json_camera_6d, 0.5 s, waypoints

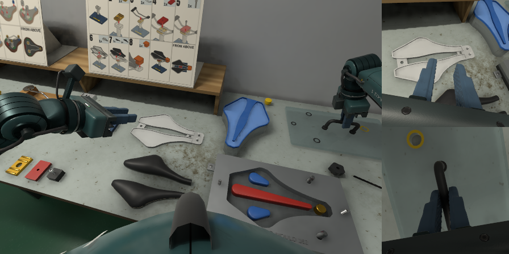R 529 -15 625, 33 70 64, -23 71 -66, 12. L -163 -31 468, 53 -7 84, 76 47 -44, 25. Base. Head 0 47. Camera 1330, 0 -68 -73
{"right": {"position": [0.529, -0.015, 0.625], "rotation": [0.915, -0.070, -0.398, -0.233, 0.712, -0.662], "gripper": 0.012}, "left": {"position": [-0.163, -0.031, 0.468], "rotation": [0.363, -0.882, -0.300, 0.765, 0.466, -0.445], "gripper": 0.025}, "base": [0.000, 0.000, 0.000], "head": [-0.001, 0.820]}

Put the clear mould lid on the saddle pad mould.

{"right": {"position": [0.446, -0.055, 0.542], "rotation": [0.900, -0.432, -0.062, 0.294, 0.704, -0.647], "gripper": 0.000}, "left": {"position": [-0.164, -0.030, 0.467], "rotation": [0.363, -0.881, -0.303, 0.763, 0.468, -0.447], "gripper": 0.025}, "base": [0.000, 0.000, 0.000], "head": [-0.004, 0.819]}
